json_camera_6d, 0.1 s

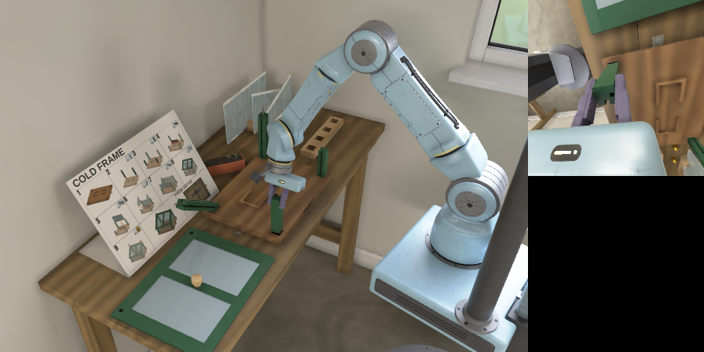R 23 67 1374, -16 93 33, -87 -30 39, 25. Base. Camera 1018, -1 -80 -60
{"arm": {"position": [0.023, 0.067, 1.374], "rotation": [-0.464, 0.224, -0.857, -0.870, -0.296, 0.394], "gripper": 0.025}, "base": [0.000, 0.000, 0.000]}

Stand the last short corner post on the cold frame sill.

{"arm": {"position": [0.024, 0.069, 1.375], "rotation": [-0.464, 0.217, -0.859, -0.870, -0.292, 0.397], "gripper": 0.000}, "base": [0.000, 0.000, 0.000]}
